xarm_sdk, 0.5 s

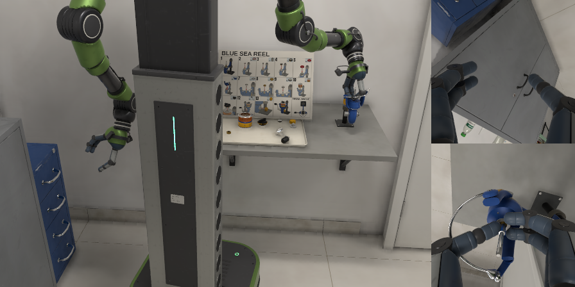R 400 -534 916, -8 -4 -100, 87 49 -9, 4, tips 0 -11 128, 12 10 130, -12 10 130. L -82 340 784, -23 66 -71, -54 -70 -47, 72, tips 0 45 145, 12 -44 146, -12 -44 146. Base. Camera -1352 -449 1567, 86 23 -45, 26 -97 0
right.set_servo_cartesian([400.4, -534.1, 915.8, -174.9, 0.0, 119.6])
right.set_gripper_position(26)
right.move_thumb(0.0, -11.0, 128.3)
right.move_index(11.5, 9.6, 129.7)
right.move_middle(-11.5, 10.3, 129.7)
left.set_servo_cartesian([-81.6, 340.2, 784.4, -146.5, 31.0, -19.0])
left.set_gripper_position(487)
left.move_thumb(0.0, 45.3, 145.3)
left.move_index(11.5, -44.3, 146.1)
left.move_middle(-11.5, -43.9, 146.1)
base.move(0.0, 0.0, 0.0)

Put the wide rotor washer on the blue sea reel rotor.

right.set_servo_cartesian([400.3, -534.2, 915.7, -174.9, 0.0, 119.6])
right.set_gripper_position(68)
right.move_thumb(0.0, -15.0, 129.2)
right.move_index(11.5, 13.6, 130.7)
right.move_middle(-11.5, 14.3, 130.9)
left.set_servo_cartesian([-81.5, 340.0, 784.4, -146.5, 31.0, -19.0])
left.set_gripper_position(491)
left.move_thumb(0.0, 45.6, 145.3)
left.move_index(11.5, -44.6, 146.2)
left.move_middle(-11.5, -44.2, 146.1)
